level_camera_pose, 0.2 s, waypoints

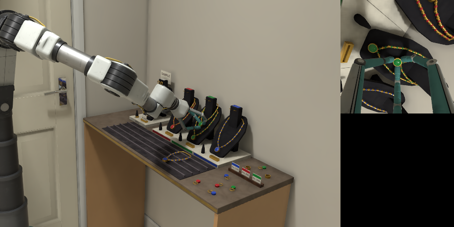R 168 626 1713, 64 59 49, 46 -80 38, 17, tips 0 -15 198, 13 8 198, -12 7 198. Base. Camera 722, 1 32 95, 100 -4 0
R542657678564559549546420538017t500500500i500500500m500500500 B500500500

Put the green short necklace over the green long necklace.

R541658678564559550545419537002t500517494i478486490m522488490
